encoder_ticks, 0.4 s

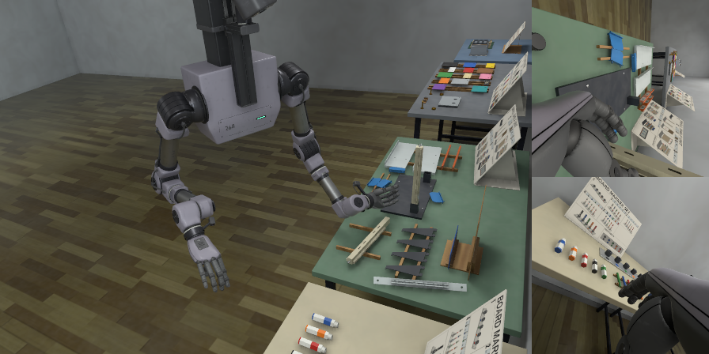R joints -32 9 132 0 -48 0, 351 -305 225, 26 -11 -96, 96 12 25, 96, tips 15 -12 123, 26 105 124, 5 106 125, -16 106 122, -40 102 103. L joints -16 14 61 -69 -78 -90, 224 582 140, 39 88 29, 56 -47 68, 42, tips 15 -18 124, 23 -75 126, 5 -75 125, -13 -76 122, -34 -76 109. Torso joints 572. Base. Camera 1295 -573 1095, -78 40 -49, 50 86 -10
1688,2154,3546,2050,1499,2049,96,15,-12,123,26,105,124,5,106,125,-16,106,122,-40,102,103,1868,2210,2739,1264,1166,1021,42,15,-18,124,23,-75,126,5,-75,125,-13,-76,122,-34,-76,109,572,0,0,2048

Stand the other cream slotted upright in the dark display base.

1688,2155,3546,2050,1499,2049,96,15,-12,123,26,105,124,5,106,125,-16,106,122,-40,102,103,1899,2181,2793,1356,1130,1098,42,15,-18,124,23,-75,126,5,-75,125,-13,-76,122,-35,-76,109,572,0,0,2048
